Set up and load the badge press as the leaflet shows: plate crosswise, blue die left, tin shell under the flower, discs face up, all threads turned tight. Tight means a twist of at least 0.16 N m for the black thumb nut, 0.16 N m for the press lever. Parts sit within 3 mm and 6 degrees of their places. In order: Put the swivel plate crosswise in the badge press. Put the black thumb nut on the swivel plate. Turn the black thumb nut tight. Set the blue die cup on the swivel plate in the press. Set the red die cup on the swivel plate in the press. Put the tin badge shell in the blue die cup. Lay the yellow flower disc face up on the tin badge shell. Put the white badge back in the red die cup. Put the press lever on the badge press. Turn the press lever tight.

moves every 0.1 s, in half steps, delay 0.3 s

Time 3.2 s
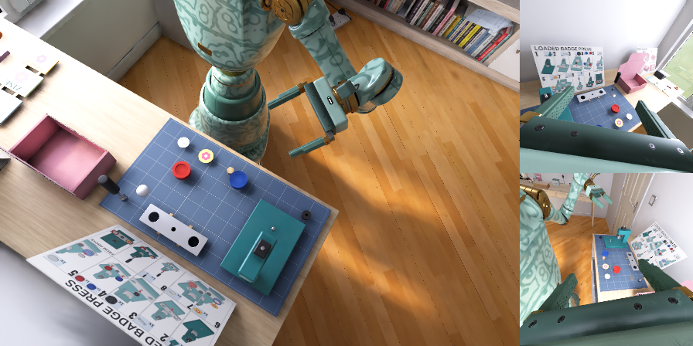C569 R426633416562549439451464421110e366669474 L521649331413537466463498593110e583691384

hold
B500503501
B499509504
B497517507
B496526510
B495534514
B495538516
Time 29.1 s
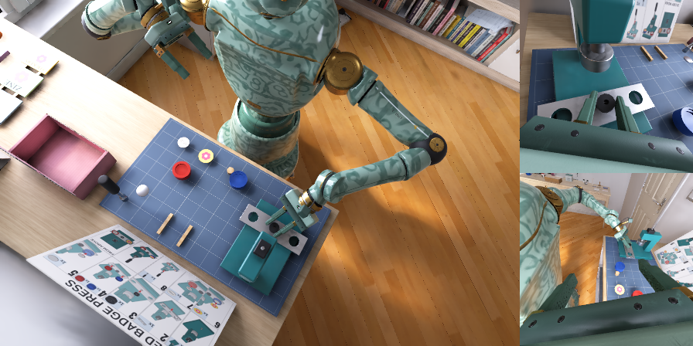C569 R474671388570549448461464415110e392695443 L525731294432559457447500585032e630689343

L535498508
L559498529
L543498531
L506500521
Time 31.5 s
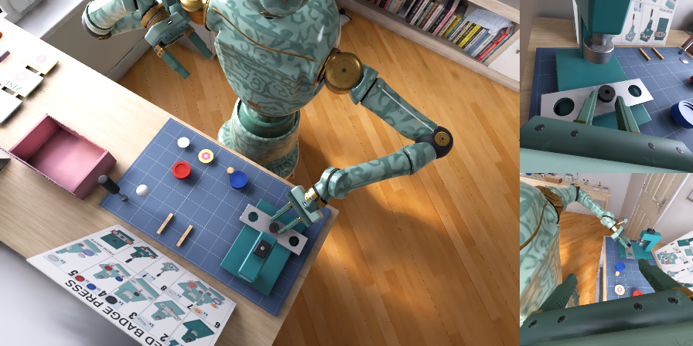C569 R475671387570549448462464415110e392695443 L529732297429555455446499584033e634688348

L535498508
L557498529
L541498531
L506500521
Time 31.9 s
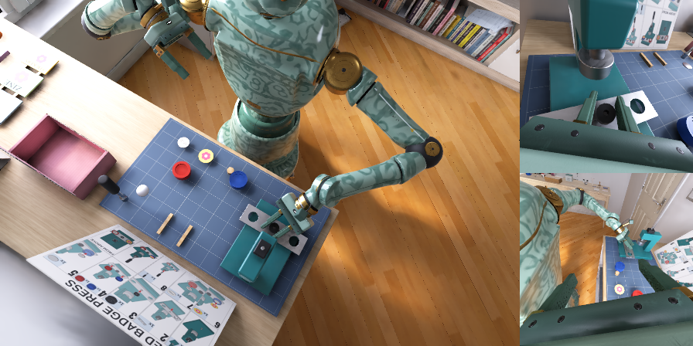C569 R474671387570549448461464415110e392695443 L522732292429555456447499585033e628691342

L464500494
L441500471
L459498471
L498498484
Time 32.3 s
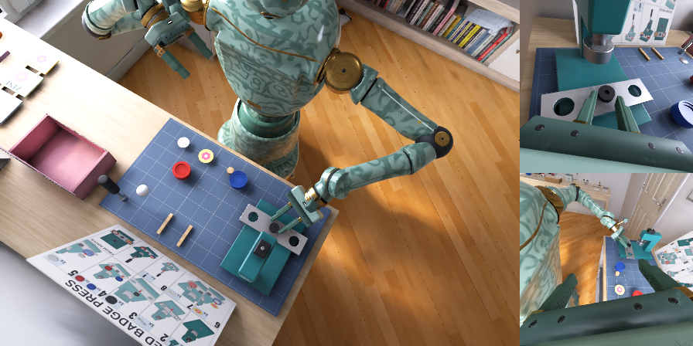C569 R475671388570549448462464415110e392695443 L529732297429555455446499584033e634688348

L537498509
L559498529
L539500529
L504500519
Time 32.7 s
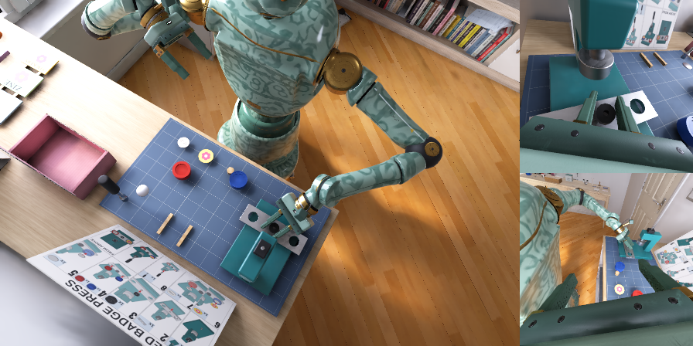C569 R474671387570549448461464415110e392695443 L522732292429555456447499585033e628692342

L464500496
L445500471e455524454
L461498471
L496496481
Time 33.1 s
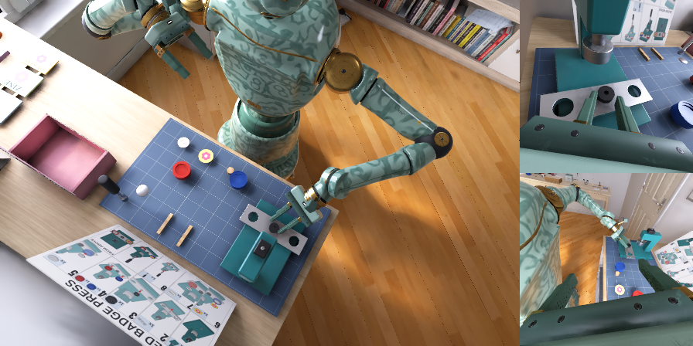C569 R474671387570549448462464415110e392695443 L528732297429555455446499584033e634688348

L535498508
L559500529
L540500533
L506500521
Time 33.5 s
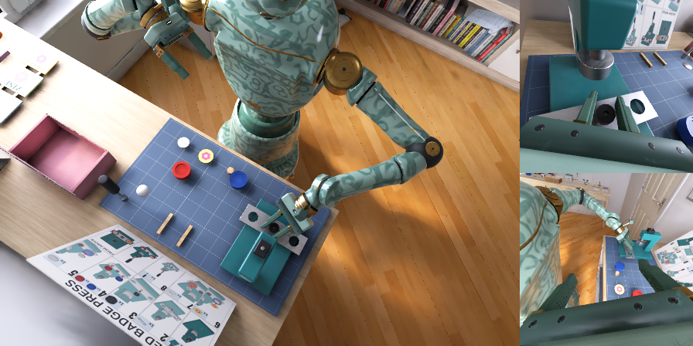C569 R474671388570549448461464415110e392695443 L523732292429555456447499585033e628691342

L464500494
L443500471
L459500469
L496498481
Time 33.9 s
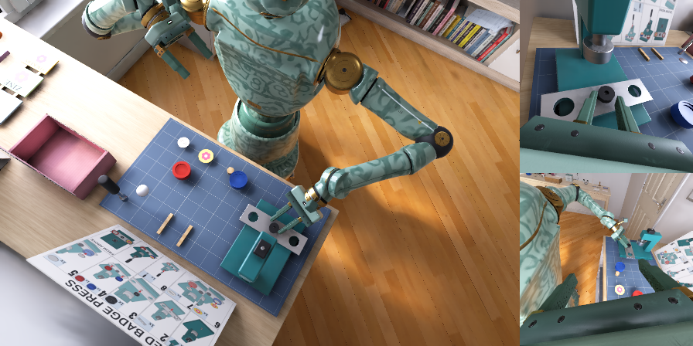C569 R474671388570549448462464415110e392695443 L529732297429554455446499584033e634687348

L535498508
L559498529
L540498533
L506500521
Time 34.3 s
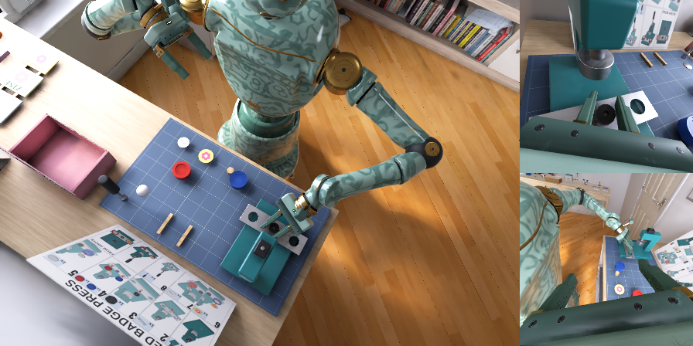C569 R474671387570549448461464415110e392695443 L522732292429555456447499585033e628691342

L468500496
L449500476
L465498474
L492498481
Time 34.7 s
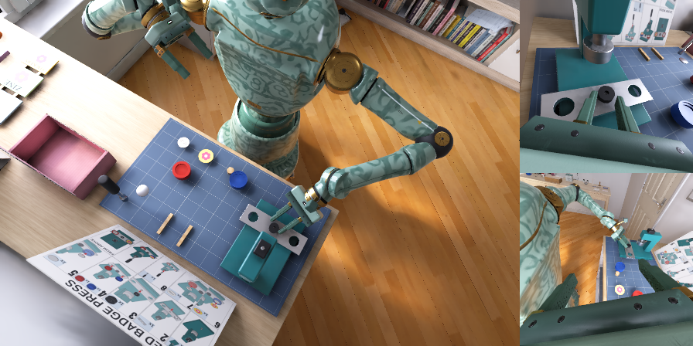C569 R474671387570549448462464415110e392695443 L529732297429555455446499584033e634688348

L505496489
L505498495
hold
L504498497
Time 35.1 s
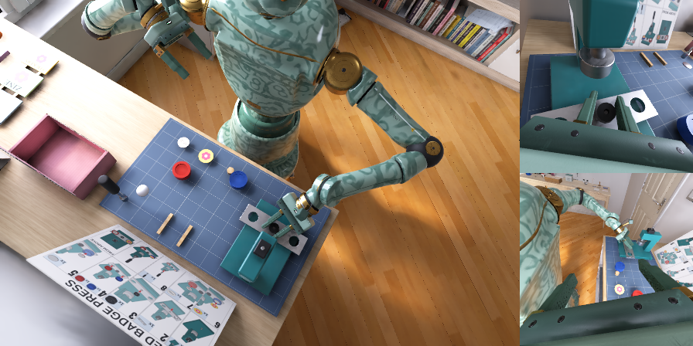C569 R474671388570549448461464415110e392695443 L523732292429555456447499585033e629691342

L508498499
L531498514
L551498528
L537500529
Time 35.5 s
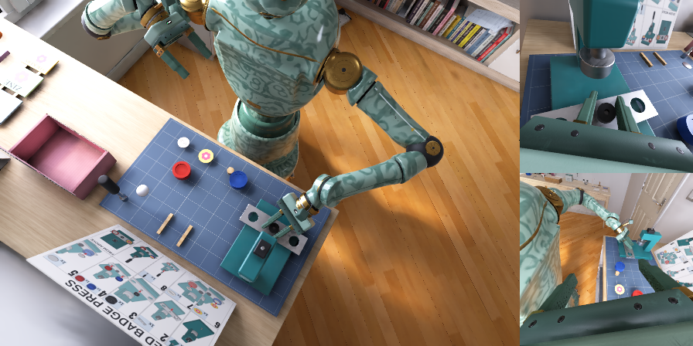C569 R474671388570549448461464415110e392695443 L523732292429555456447499585033e629691342

L504500519
L465500494
L443500471e457526455
L461500471e466514466
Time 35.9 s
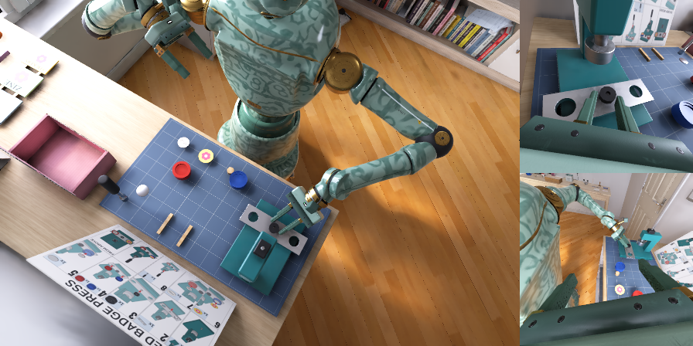C569 R475671388570549448462464415110e392695443 L530732297429555455446499584032e634688348

L496498483
L535498508
L557498529
L542500533
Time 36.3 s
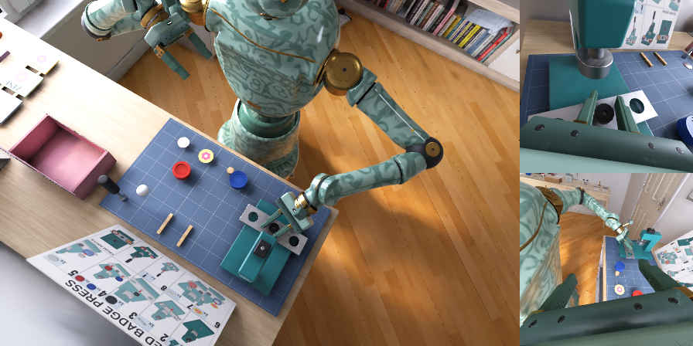C569 R474672387570549448461464415110e392696443 L522732292429555455446500584032e628691341

L507500523
L466500496
L443500471
L457500469
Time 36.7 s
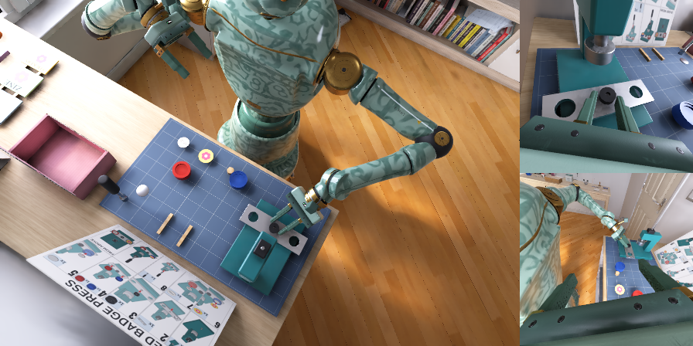C569 R474671388570549448461464415110e392696443 L529732296429555455446499584032e634687348

L492498481
L518498504
L530498522
L522500519
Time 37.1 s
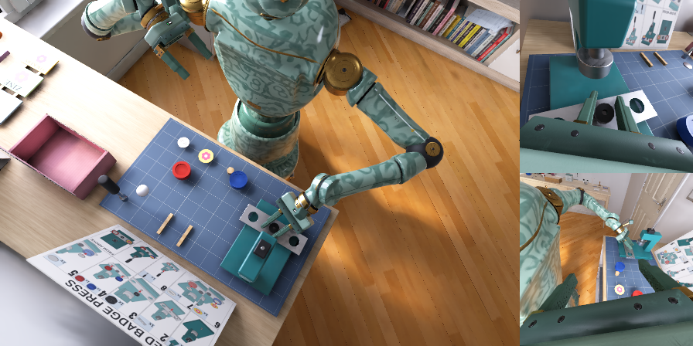C569 R474672387570549448461464415110e392696443 L522732292429555455446499584032e629691342

L507500509
hold
hold
L500498500500500500493
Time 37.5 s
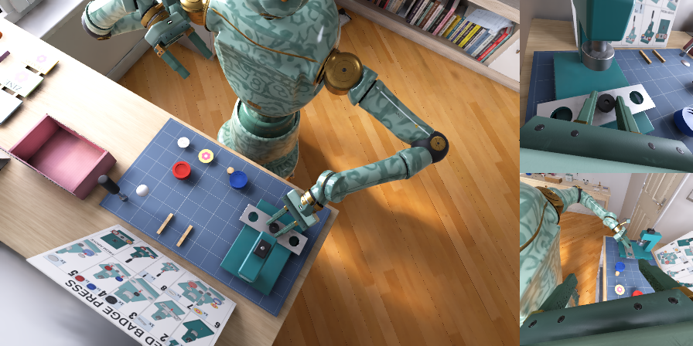C569 R474671388570549448461464415110e392696443 L526732295429555455446499584032e632689345

hold
L500500502500500500493
hold
L500500502500502500500
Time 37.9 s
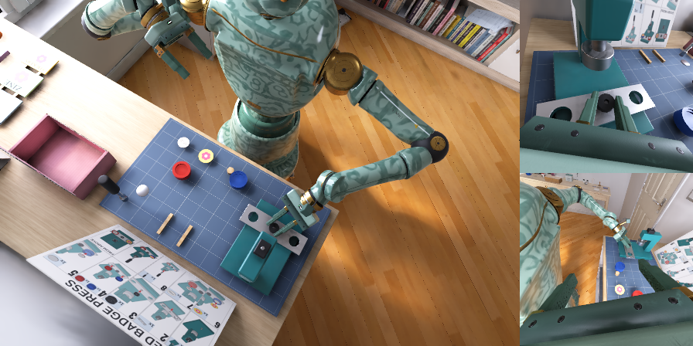C569 R474671388570549448461464415110e392696443 L526732295429555455446499584028e632689345

L500500502500510500500
L500500502500518500500
L500500504500526500500
L500500504500532500500
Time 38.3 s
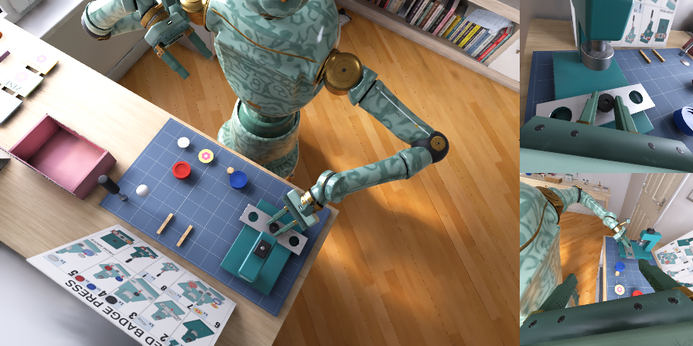C569 R474671387570549448461464415110e392696443 L526732295428555457448499585028e632689345

L498500502498536500500
L498498502498534500504
L498498502498520500500
L498498502498508500500
